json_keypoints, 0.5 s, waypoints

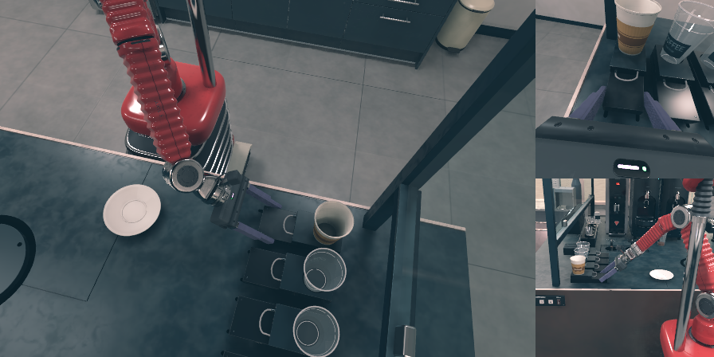R 458 508 27, 0 76 -65, 100 0 0, 86. Camera 742 538 806, -46 -8 -88, -22 97 3
{"arm": {"points": [458.3, 417.0, 104.8, 405.1, 508.1, 26.8, 511.0, 508.1, 26.6]}}

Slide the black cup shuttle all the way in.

{"arm": {"points": [459.1, 409.6, 106.2, 411.4, 500.1, 27.8, 505.4, 500.5, 27.5]}}
